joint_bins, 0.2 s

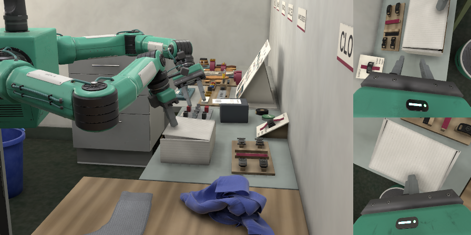R joints 84 45 -80 119 -108 84 52, 563 -142 105, 33 13 -93, 37 -93 0, 0. L joints 91 35 -88 98 -86 54 -46, 650 28 136, 24 -56 -79, -90 18 -41, 44. Torso joints 523. Base. Camera 512 -1534 513, 4 96 -27, 100 -4 0

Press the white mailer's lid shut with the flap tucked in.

127 128 127 128 127 127 128 0 128 128 128 128 128 128 128 102 128 128 128 128
